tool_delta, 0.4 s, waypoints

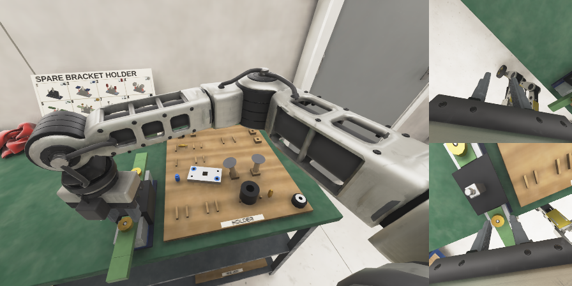R -190 343 169, 0 100 2, 100 0 -1, 38. L -475 283 15, 3 100 -3, 75 0 67, 40. Base. Head -20 40. Camera 1262, 0 64 76, 100 0 0

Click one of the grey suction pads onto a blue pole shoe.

R551590491507524454500 L491600500506487565500 B500500500
